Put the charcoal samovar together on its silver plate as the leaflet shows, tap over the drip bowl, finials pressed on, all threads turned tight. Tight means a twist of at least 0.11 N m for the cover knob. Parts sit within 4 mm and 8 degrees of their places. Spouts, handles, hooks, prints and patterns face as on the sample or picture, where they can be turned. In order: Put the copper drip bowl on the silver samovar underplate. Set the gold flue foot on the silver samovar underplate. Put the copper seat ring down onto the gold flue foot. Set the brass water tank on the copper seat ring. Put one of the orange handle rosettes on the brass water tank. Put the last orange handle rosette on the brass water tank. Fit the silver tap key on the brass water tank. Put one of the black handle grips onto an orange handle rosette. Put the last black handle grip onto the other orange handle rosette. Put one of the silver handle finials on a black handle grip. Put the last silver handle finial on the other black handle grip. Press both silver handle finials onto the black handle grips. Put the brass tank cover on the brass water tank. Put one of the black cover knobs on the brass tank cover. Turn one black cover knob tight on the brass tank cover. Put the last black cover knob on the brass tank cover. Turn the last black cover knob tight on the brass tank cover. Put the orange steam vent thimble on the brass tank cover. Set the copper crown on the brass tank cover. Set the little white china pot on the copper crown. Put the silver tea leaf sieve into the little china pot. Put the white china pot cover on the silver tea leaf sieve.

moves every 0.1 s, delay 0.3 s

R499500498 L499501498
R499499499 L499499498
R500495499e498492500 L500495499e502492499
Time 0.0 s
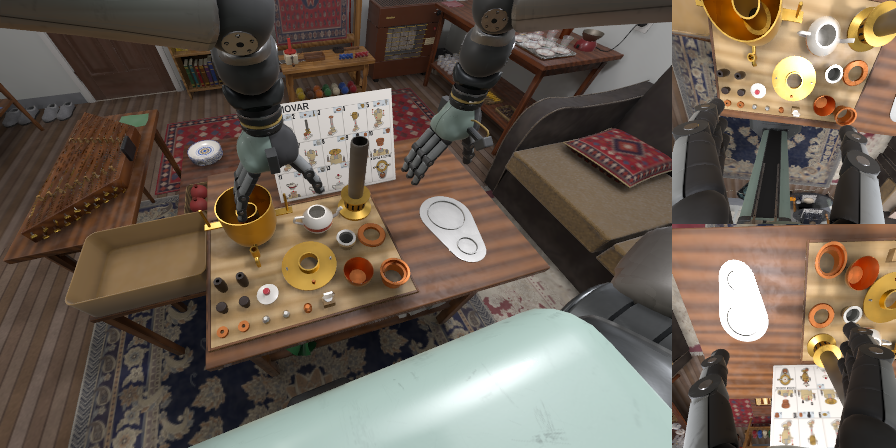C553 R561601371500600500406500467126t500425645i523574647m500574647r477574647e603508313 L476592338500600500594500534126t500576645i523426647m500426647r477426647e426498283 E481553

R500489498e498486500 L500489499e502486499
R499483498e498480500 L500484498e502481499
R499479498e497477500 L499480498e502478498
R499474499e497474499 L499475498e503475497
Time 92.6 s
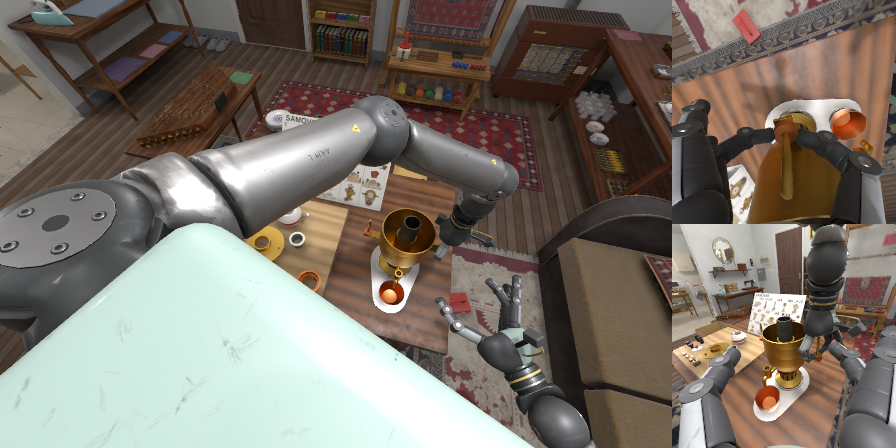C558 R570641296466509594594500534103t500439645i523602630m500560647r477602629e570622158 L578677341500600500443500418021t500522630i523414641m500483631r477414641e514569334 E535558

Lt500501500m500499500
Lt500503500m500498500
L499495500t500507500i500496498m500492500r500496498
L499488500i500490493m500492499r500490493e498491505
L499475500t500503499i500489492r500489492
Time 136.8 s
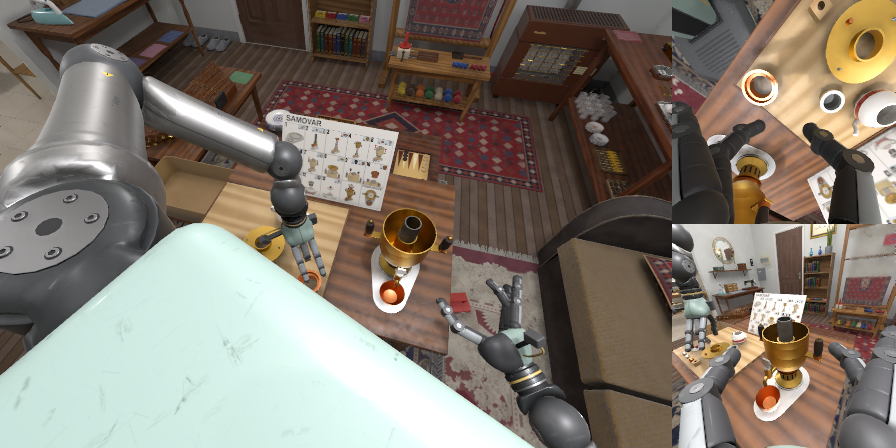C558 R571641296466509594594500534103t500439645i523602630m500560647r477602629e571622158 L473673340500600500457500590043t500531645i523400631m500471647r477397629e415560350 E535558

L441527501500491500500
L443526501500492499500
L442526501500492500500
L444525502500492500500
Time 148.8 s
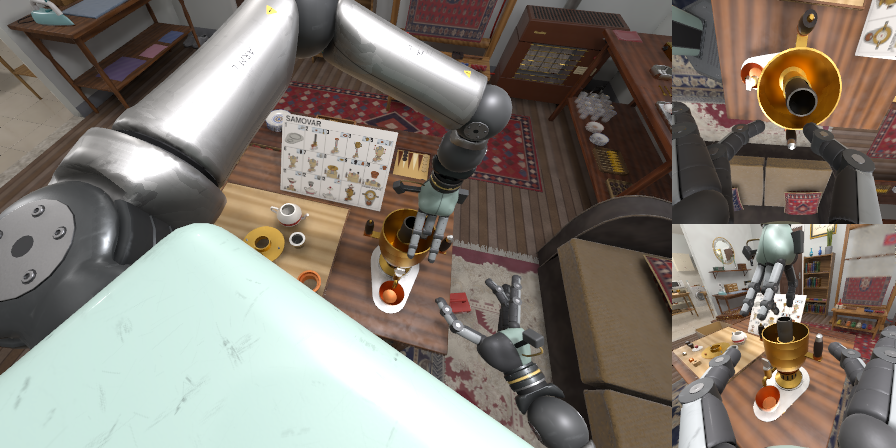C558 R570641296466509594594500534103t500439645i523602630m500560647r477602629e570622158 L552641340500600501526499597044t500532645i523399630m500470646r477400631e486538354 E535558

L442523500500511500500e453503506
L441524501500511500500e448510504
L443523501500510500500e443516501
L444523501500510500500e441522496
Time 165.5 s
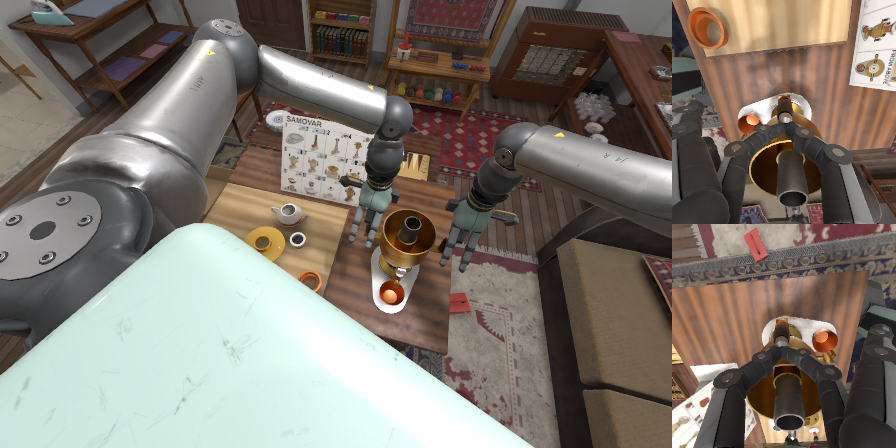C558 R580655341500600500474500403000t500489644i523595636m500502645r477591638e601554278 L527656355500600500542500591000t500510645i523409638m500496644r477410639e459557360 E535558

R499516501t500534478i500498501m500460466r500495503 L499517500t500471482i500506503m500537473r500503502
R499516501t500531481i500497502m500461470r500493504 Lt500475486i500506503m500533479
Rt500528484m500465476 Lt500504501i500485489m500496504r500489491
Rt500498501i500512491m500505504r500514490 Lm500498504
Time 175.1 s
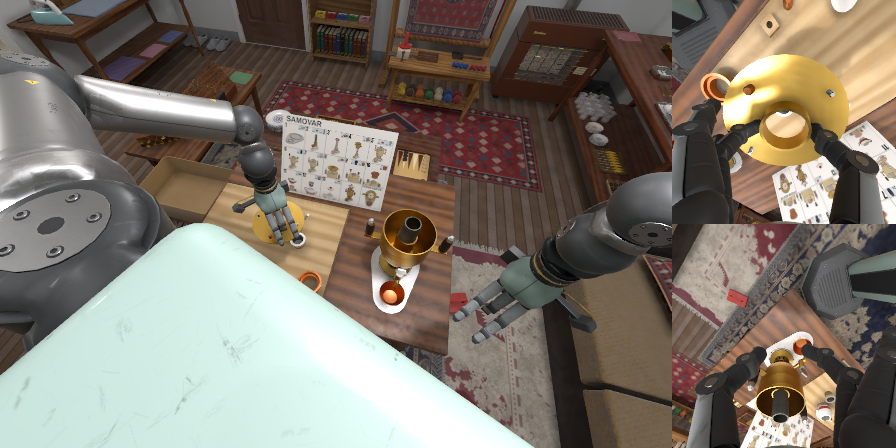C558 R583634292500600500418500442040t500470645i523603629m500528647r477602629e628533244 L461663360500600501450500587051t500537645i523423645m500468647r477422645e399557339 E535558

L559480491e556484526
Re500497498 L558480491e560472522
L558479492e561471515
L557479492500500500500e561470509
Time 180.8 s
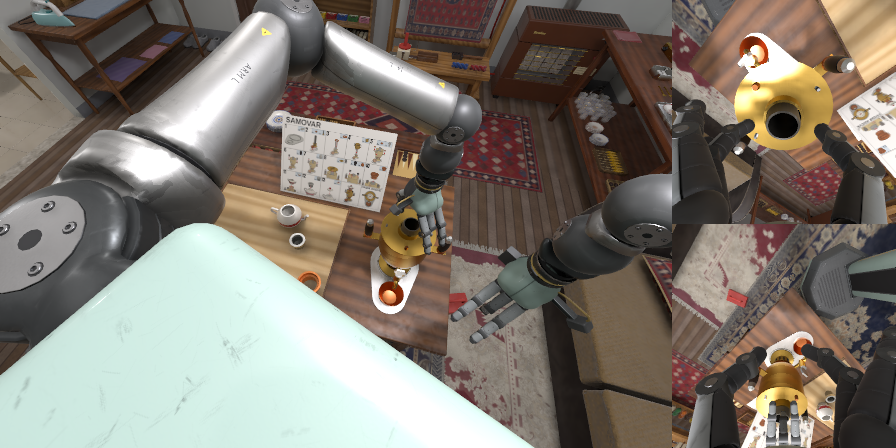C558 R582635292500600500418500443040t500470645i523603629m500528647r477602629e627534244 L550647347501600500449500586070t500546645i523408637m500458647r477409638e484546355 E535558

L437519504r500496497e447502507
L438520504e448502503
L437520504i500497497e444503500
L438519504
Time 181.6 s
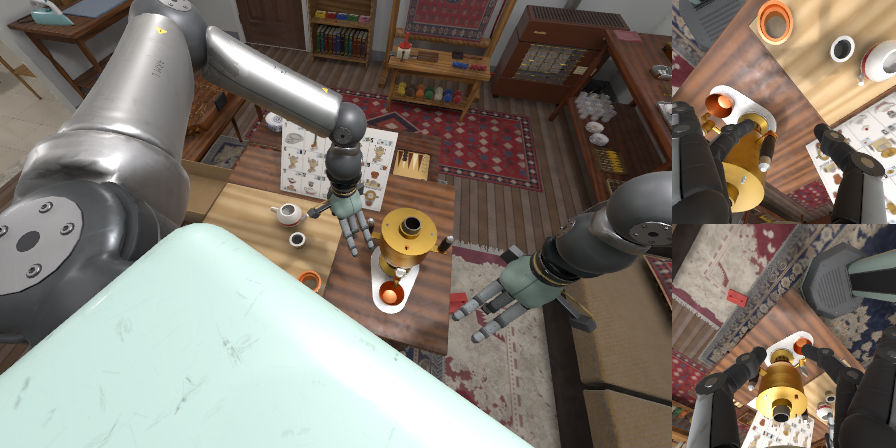C558 R583634292500600500418500443040t500470645i523603629m500528647r477602629e628533244 L502657350500600500450500586069t500545645i523400632m500458647r477397629e442548359 E535558

L437520504e441510469
L438520505501500500500
L438520505
L438520505
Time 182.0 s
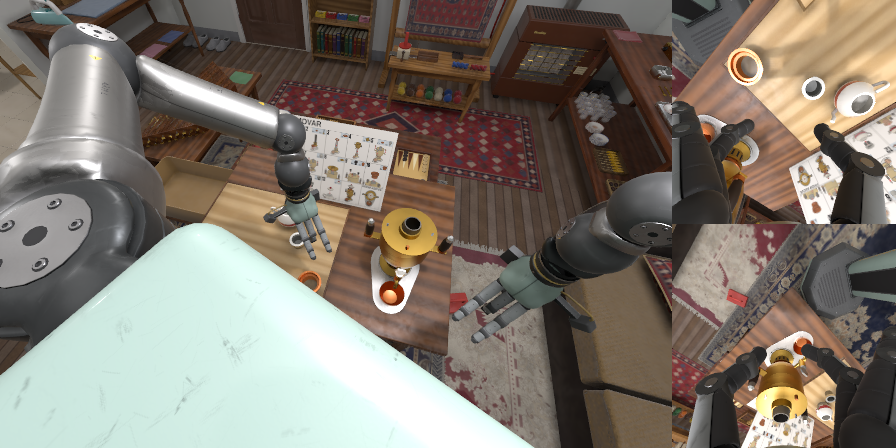C558 R583634292500600500418500443040t500470645i523603629m500528647r477602629e628533244 L475666352500600499450501586069t500545645i523400632m500458647r477397629e416554350 E535558

L438520505
L437520505
L437520506
L437520506
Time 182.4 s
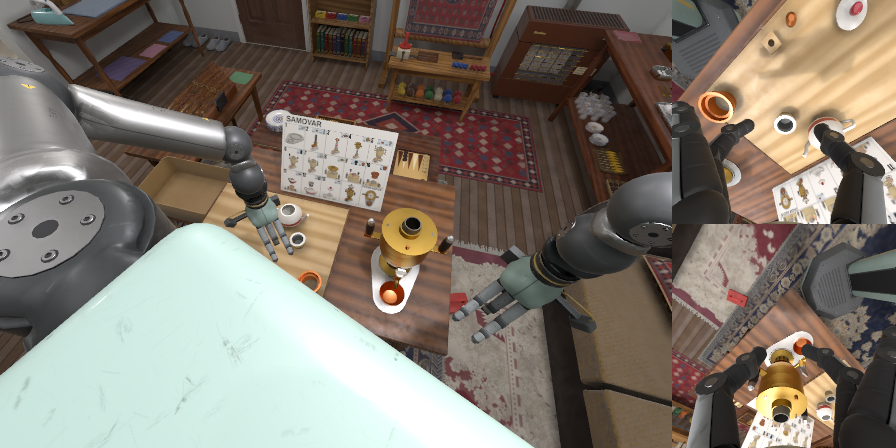C558 R583634292500600500418500443040t500470645i523603629m500528647r477602629e628534244 L447674355500600500450500586069t500545645i523400632m500458647r477397629e395557335 E535558

L438520506
L437521506501500500500
L439520506
L442520505
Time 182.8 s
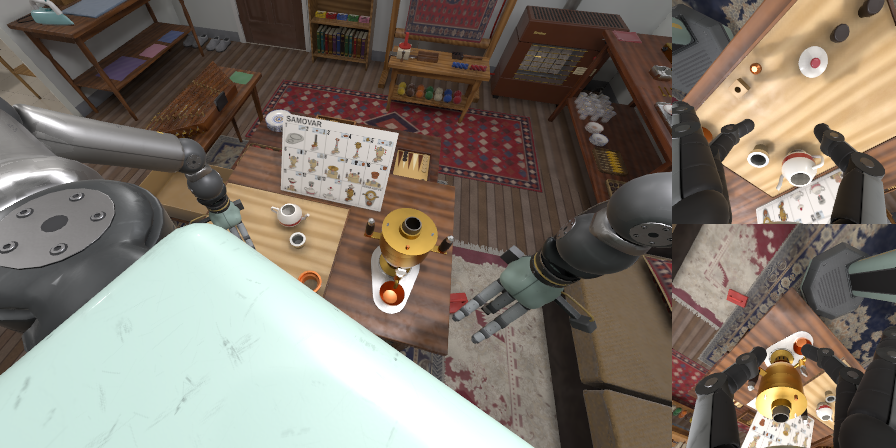C558 R583634292500600500418500443040t500470645i523603629m500528647r477602629e629534244 L420682357500600500450500586069t500545645i523400632m500458647r477397629e384557323 E535558

L453521504e501500504
L467523504e506503510
L482521502e506505509
L494516501
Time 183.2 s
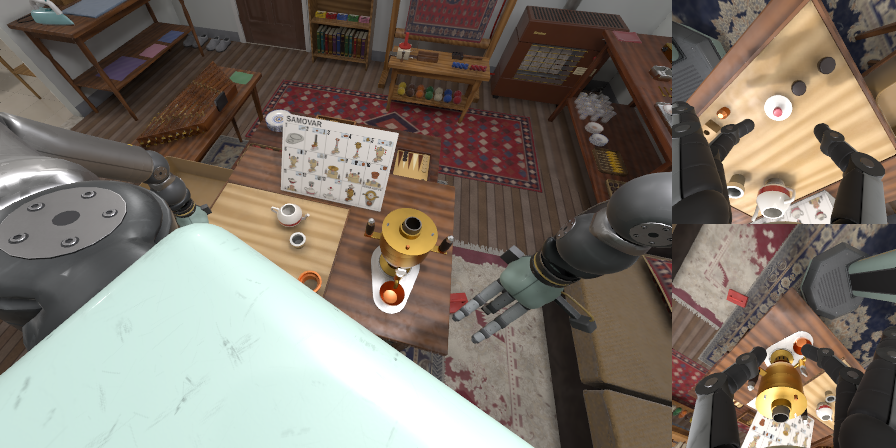C558 R583634292500600500418500443040t500470645i523603629m500528647r477602629e629534244 L394690359500600500450500586069t500545645i523400632m500458647r477397629e382556320 E535558

L499509501
hold
hold
L499502500
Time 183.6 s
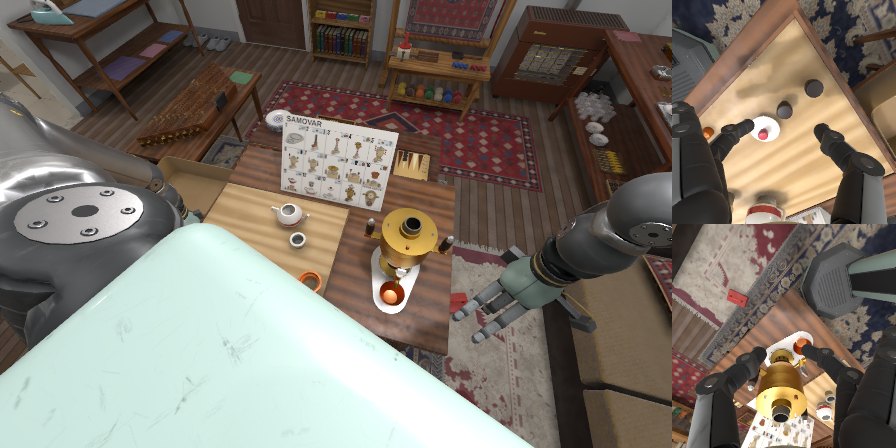C558 R583634292500600500418500443040t500470645i523603629m500528647r477602629e629534243 L387698359500600500450500587069t500545645i523400632m500458647r477397629e386559325 E535558

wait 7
L500504501
hold
hold
hold
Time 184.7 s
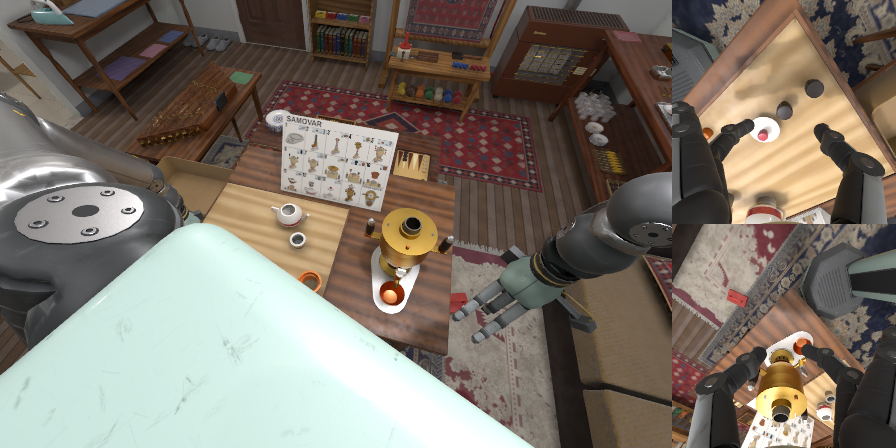C558 R583634292500600500418500443040t500470645i523603629m500528647r477602629e629534244 L387698360500600500450500586069t500545645i523400632m500458647r477397629e386559325 E535558

L499508500t500497500i500497497m500503500
L499514500t500493500m500507500
L500522500t500490500m500510500
L500526501t500488500m500511500e508513505
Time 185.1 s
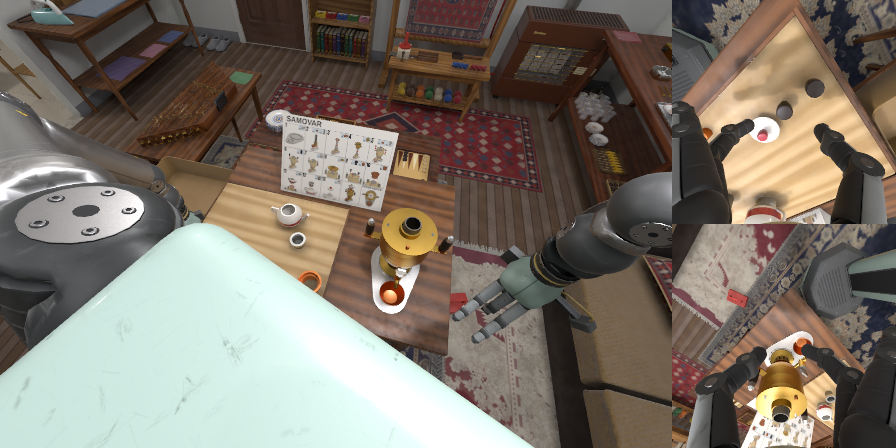C558 R583634292500600500418500443040t500470645i523603629m500528647r477602629e628534244 L387699360500600500450500586069t500545645i523400632m500458647r477397629e387560326 E535558

L500522500t500488500m500512500
L498516499t500488500m500512500
L500508501t500488500m500512500
Lt500488500m500512500
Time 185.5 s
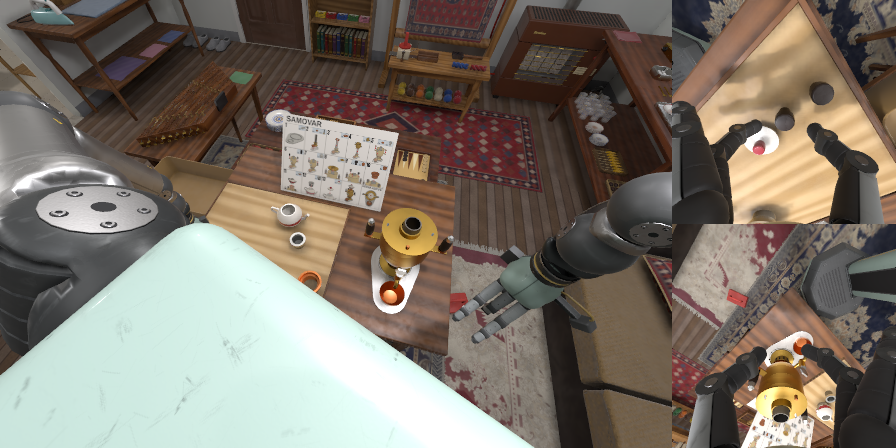C558 R583634292500600500418500443040t500470645i523603629m500528647r477602629e628533243 L388707359500600500450500586049t500535645i523401633m500468647r477397629e391565330 E535558

L500502500t500488500m500511500
Lt500497499m500504499
Lt500494497i500498499m500510495r500502502
Lt500490495i500502501m500518491r500506505
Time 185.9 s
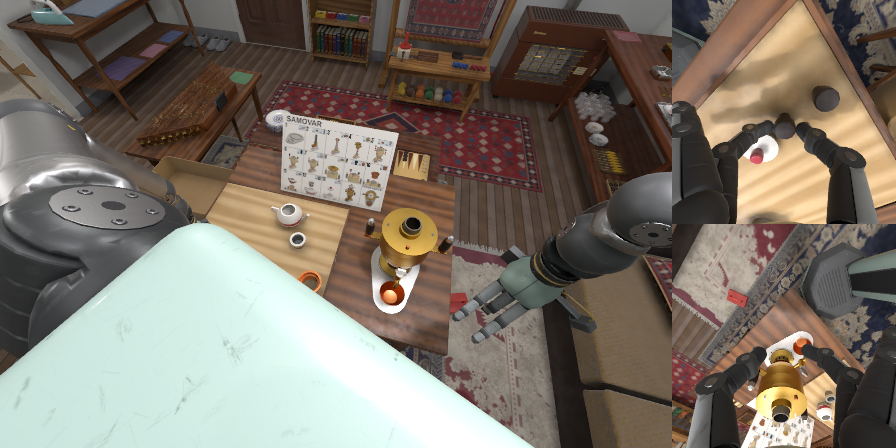C558 R583634292500600500418500443040t500470645i523603629m500528647r477602629e629534244 L388710359500600500450500586022t500522645i523401633m500482647r477397629e393568331 E535558

Lt500488495i500505504m500519492r500508506
Lt500487495i500506505r500507505
Li500507505r500506505
Li500507505r500507504
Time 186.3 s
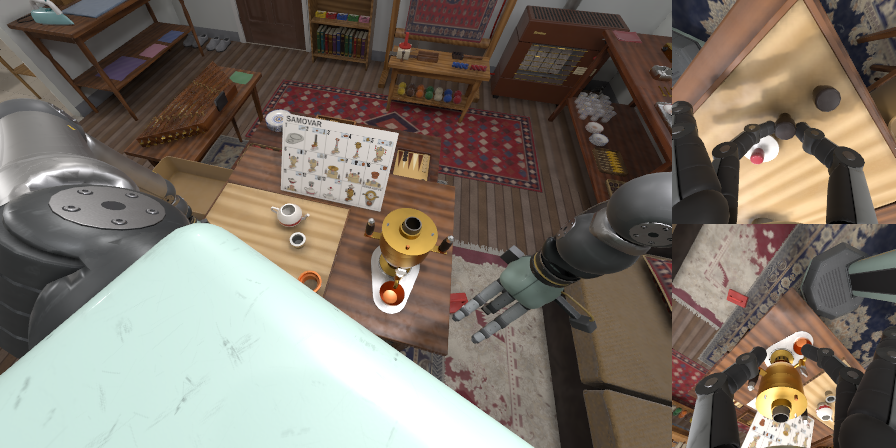C558 R583634292500600500418500443040t500470645i523603629m500528647r477602629e628534244 L388710359500600500450500586019t500521645i523402633m500484646r477401632e393568331 E535558

Lr500507504
Lt500488496i500505503r500507504
Lr500507504
hold
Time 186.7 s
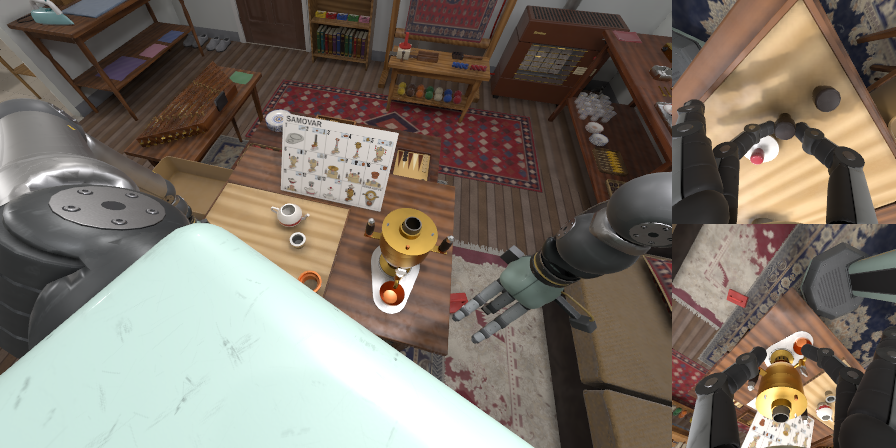C558 R583634292500600500418500443040t500470645i523603629m500528647r477602629e628534244 L388710359500600500450500586019t500520644i523410639m500483646r477410639e393568331 E535558

Li500503502r500507504
hold
hold
L498501501
Li500499499
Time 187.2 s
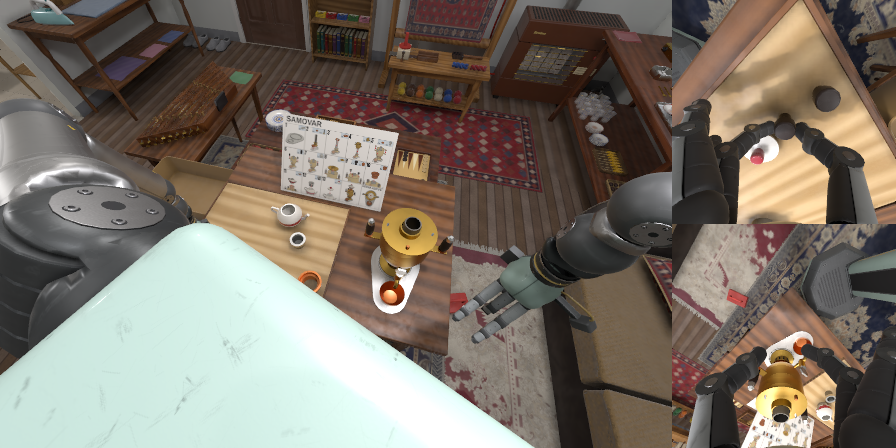C558 R583634292500600500418500443040t500470645i523603629m500528647r477602629e628534244 L388710359500600500450500586019t500520644i523415642m500483646r477418643e393568331 E535558

hold
L500502500
Li500502501
L500499500
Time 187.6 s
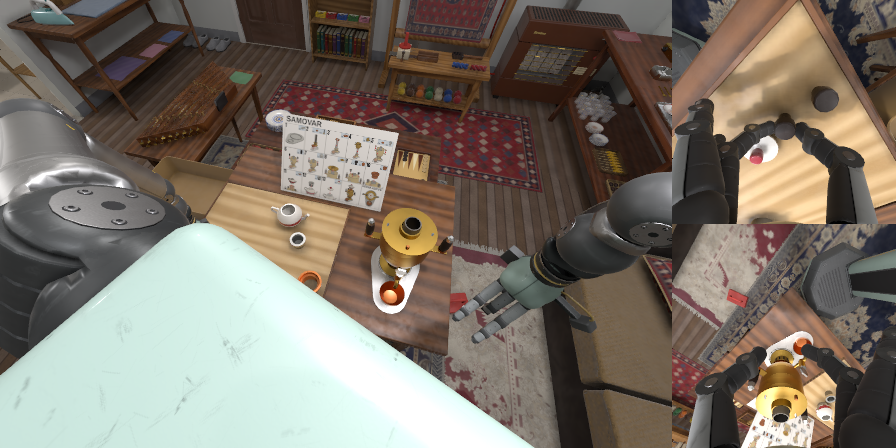C558 R583634292500600500418500443040t500470645i523603629m500528647r477602629e628534244 L387710359500600500450500586019t500520644i523416643m500483646r477421645e393568331 E535558

L499494500
L503486500
L511478500
L524476499
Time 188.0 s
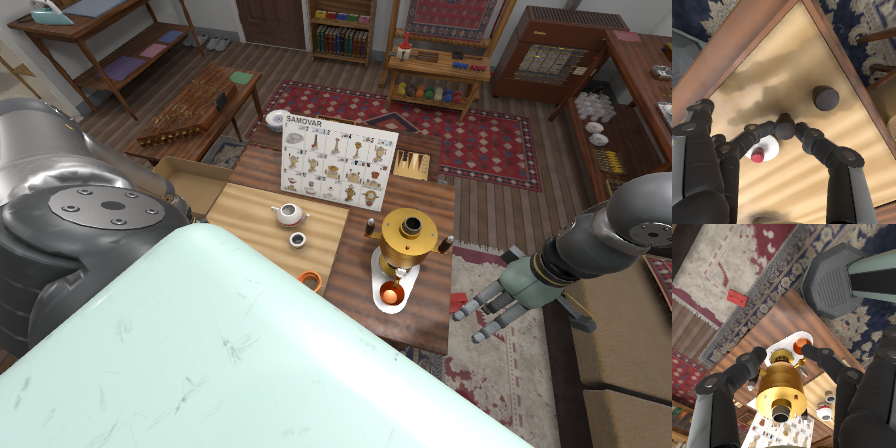C558 R583634292500600500418500443040t500470645i523603629m500528647r477602629e628534244 L388709359500600500450500586019t500520644i523417643m500483646r477421645e392568331 E535558

L540477498
L552478497
L558477497
L560477497
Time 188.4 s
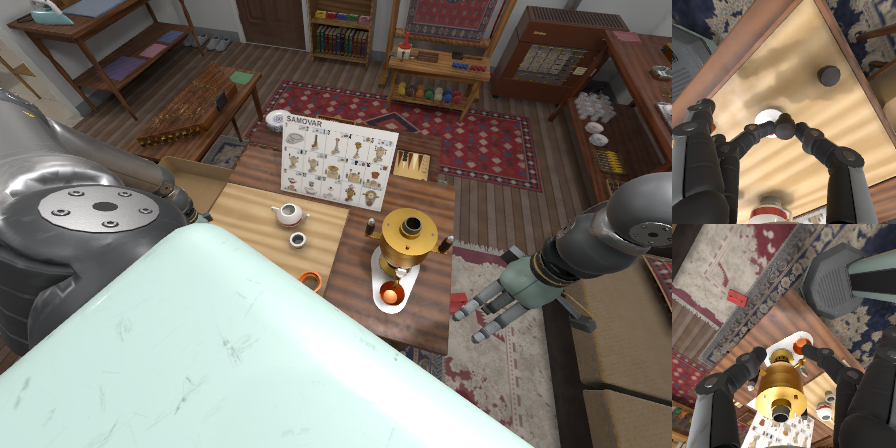C558 R583634292500600500418500443040t500470645i523603629m500528647r477602629e629534244 L396699359500600500450499586019t500520644i523418643m500483646r477421645e388561327 E535558

L558477497
L559477497
L558478497
L559477497
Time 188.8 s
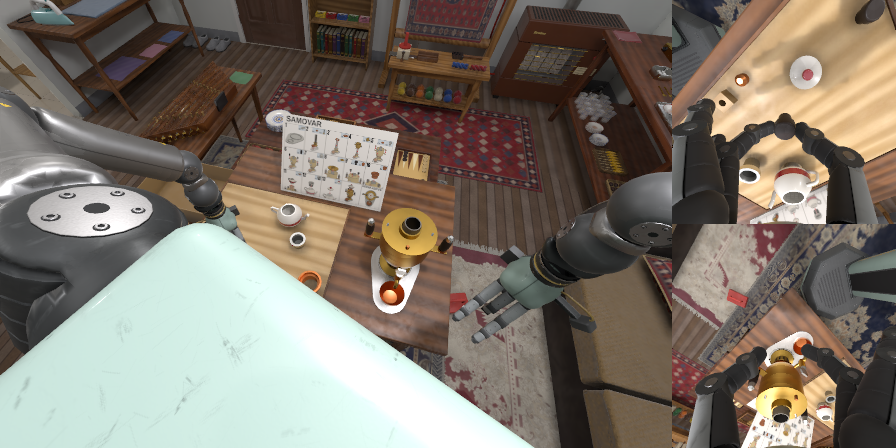C558 R583634292500600500418500443040t500470645i523603629m500528647r477602629e628534244 L421688357500600501450499586019t500520644i523418643m500483646r477421645e387558326 E535558

L558477497
L559477496499499500500e527503526
L557477497e533502528
L557477498
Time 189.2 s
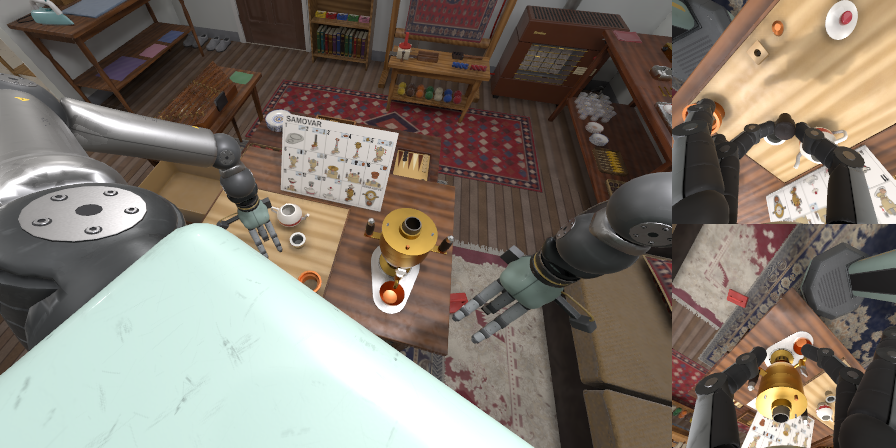C558 R583634292500600500418500443040t500470645i523603629m500528647r477602629e628534244 L447677356500600501450499586019t500520644i523418643m500483646r477421645e392560332 E535558

L559477496
L557477497
L557477496e551492526
L557477496e557479525
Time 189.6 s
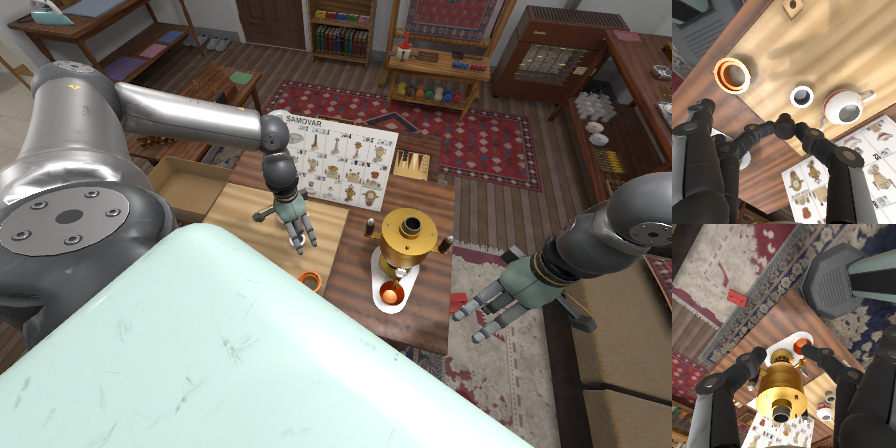C558 R583634292500600500418500443040t500470645i523603629m500528647r477602629e628533244 L473666354500600500449500586019t500520644i523418643m500483646r477421645e406563344 E535558

L559476497e561468522
Re500496498 L559476497e563464516
L558476497e561466509
L554477497500500500500e557467503
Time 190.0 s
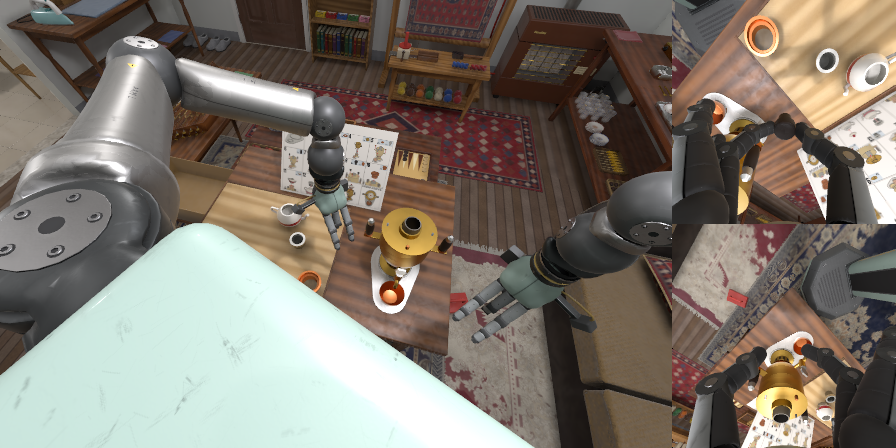C558 R583634292500600500418500443040t500470645i523603629m500528647r477602629e628534244 L500655353500600500449500586019t500520644i523418643m500483646r477421645e428560355 E535558

L549479497e552472498
L540487497e543477495
L530496498e534484494
L518504499
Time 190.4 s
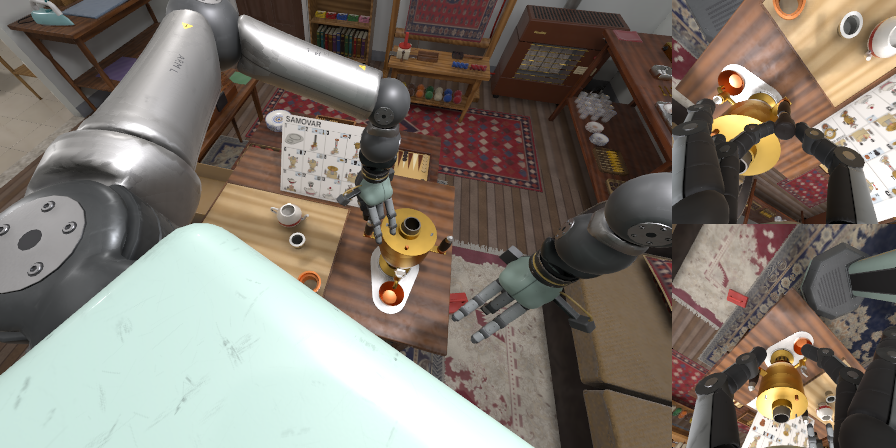C558 R582635292500600500418500443040t500470645i523603629m500528647r477602629e627534244 L525645352500600500449499586019t500520644i523418643m500483646r477421645e454547360 E535558

L507511500
L501512501
hold
hold
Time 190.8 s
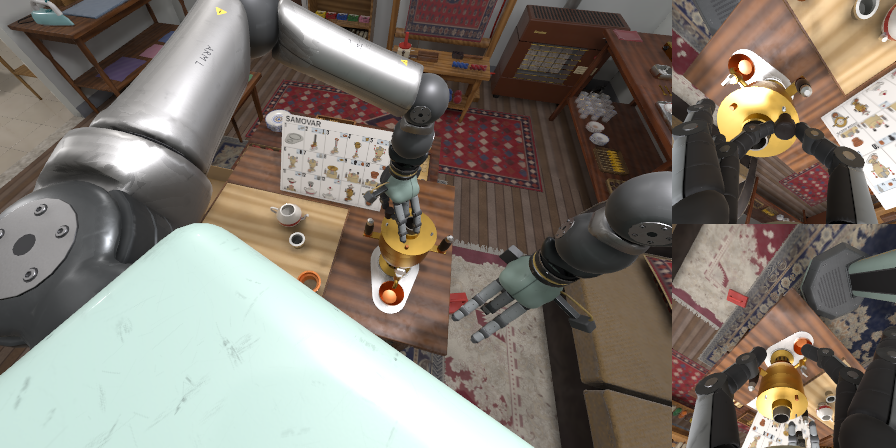C558 R582634292500600500418500443040t500470645i523603629m500528647r477602629e627533244 L537643351500600500449500586019t500520644i523418643m500483646r477421645e469541358 E535558

hold
hold
hold
hold
hold
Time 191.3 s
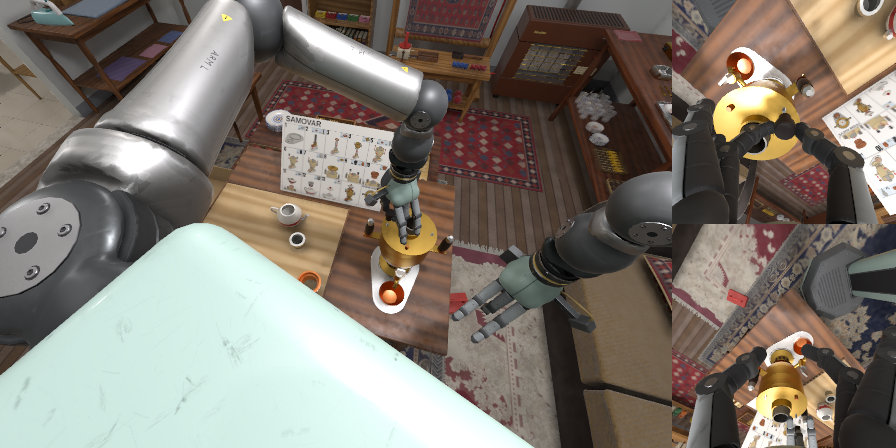C558 R582634292500600500418500443040t500470645i523603629m500528647r477602629e628533244 L537645351500600500449500586019t500520644i523418643m500483646r477421645e470543358 E535558

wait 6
L499500499
hold
hold
hold
L498507499
L499513499
L499515499
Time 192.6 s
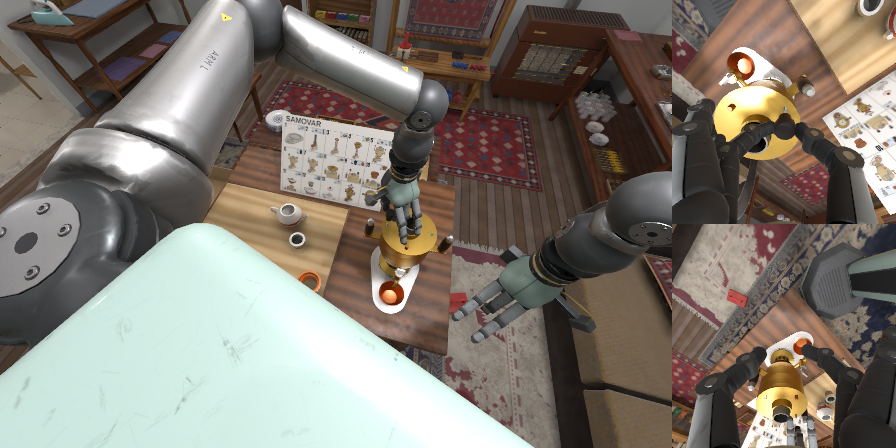C558 R582634292500600500418500443040t500470645i523603629m500528647r477602629e627533244 L537645351500600500449500586019t500520644i523418643m500483646r477421645e470543358 E535558

L499515500
L499513500
L499509500
L498505499
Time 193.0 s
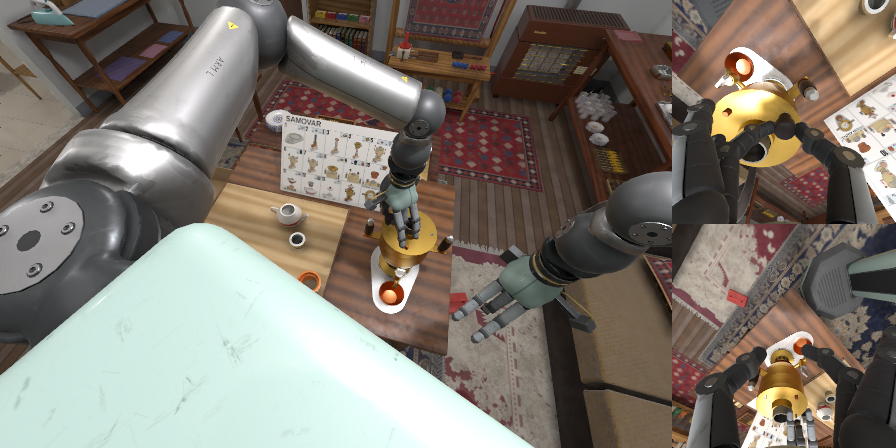C558 R582634292500600500418500443040t500470645i523603629m500528647r477602629e627533244 L537650351500600500449500586019t500520644i523418643m500483646r477421645e471545358 E535558

L498502499500502500500
L498501500500512500500
L498500500500525500500
L498500499500537500500e505485498
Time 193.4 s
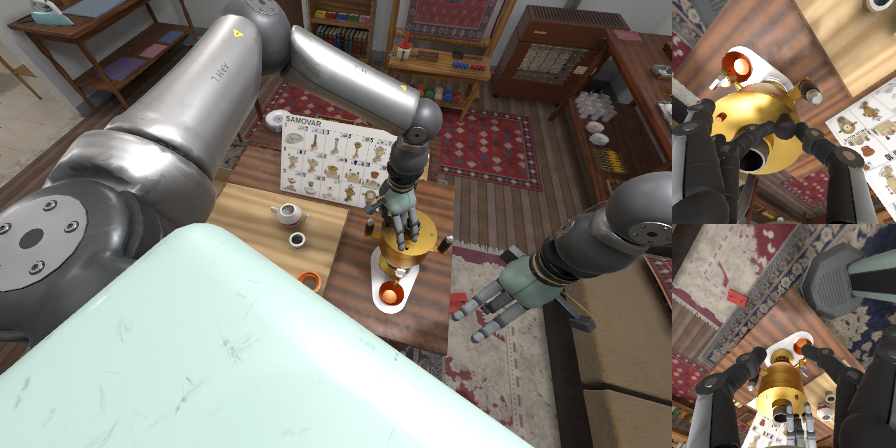C558 R582634292500600500418500443040t500470645i523603629m500528647r477602629e627533244 L537653350500600500449500586019t500520645i523418643m500484646r477421645e472548358 E535558

L498500499500546500500
L498500500500548500500
L498500500500549500500
L498500500500550499500e506482496
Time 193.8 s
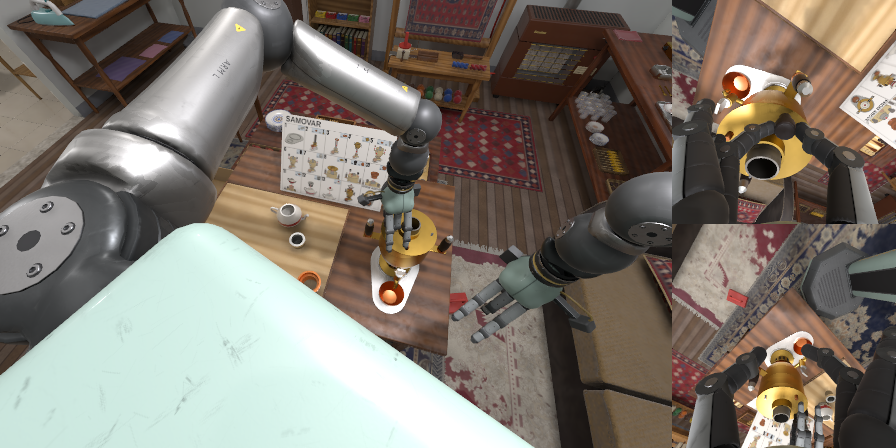C558 R582634292500600500418500443040t500470645i523603629m500528647r477602629e627534244 L537654350500600500491500600019t500520645i523418643m500484646r477421645e473546358 E535558

L498500500500550499500
L499499500500550500500e503491498
L499500500500550500500
L498500500500550499500e500495499
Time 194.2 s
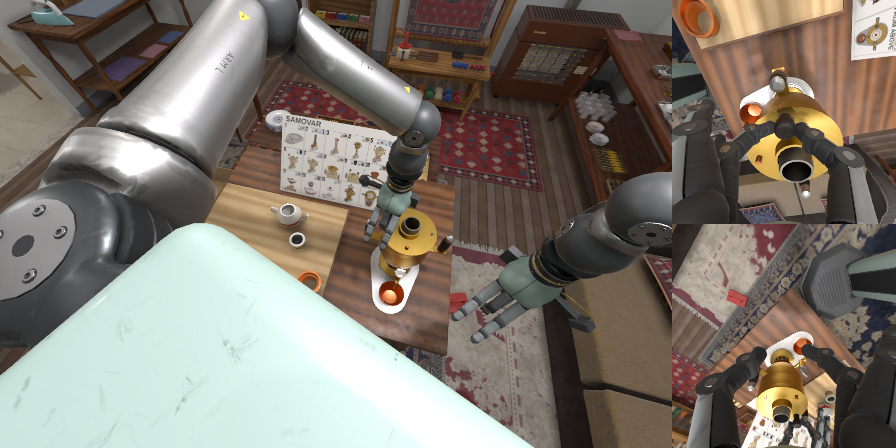C558 R582634292500600500418500443040t500470645i523603629m500528647r477602629e627533244 L537653351500600500561500579019t500520645i523418643m500484646r477421645e475541357 E535558

L499500500500549499500e498497500
L499500500500549499500
L499500501501549500500e501495499
L499500500501550500500
